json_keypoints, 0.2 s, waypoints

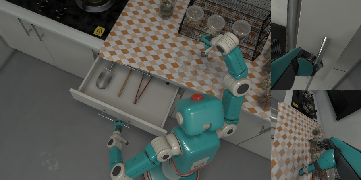R 366 -127 552, 0 0 -100, 100 0 0, 63, tips 10 -8 81, 14 69 82, 3 70 83, -8 70 80, -19 69 68. L 323 263 29, 56 -7 -83, -62 62 -47, 0, tips 11 -26 81, 14 -33 83, 5 -34 82, -8 -39 80, -17 -29 71. Camera -41 340 1417, 35 -15 -92, -35 -94 2
{"right": {"points": [366.5, -126.7, 671.6, 324.5, -127.0, 551.7, 407.9, -126.9, 551.5], "thumb": [9.8, -7.6, 81.3], "index": [13.9, 69.4, 82.1], "middle": [2.6, 69.8, 82.7], "ring": [-8.3, 70.1, 80.3], "little": [-18.6, 68.6, 67.6]}, "left": {"points": [256.4, 271.9, 128.3, 317.0, 269.2, 24.3, 329.4, 256.8, 33.7], "thumb": [10.7, -26.0, 81.1], "index": [13.9, -33.2, 82.5], "middle": [5.4, -34.2, 82.4], "ring": [-7.6, -39.1, 80.3], "little": [-17.0, -29.2, 71.0]}}

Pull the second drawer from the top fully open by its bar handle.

{"right": {"points": [366.3, -126.8, 671.7, 324.3, -127.1, 551.8, 407.7, -127.1, 551.6]}, "left": {"points": [217.2, 310.4, 129.2, 277.5, 307.8, 25.0, 290.0, 295.3, 34.5], "thumb": [15.2, -54.9, 60.9], "index": [11.9, -13.3, 70.8], "middle": [3.3, -25.8, 77.1], "ring": [-7.4, -31.6, 76.9], "little": [-15.2, -30.0, 71.1]}}
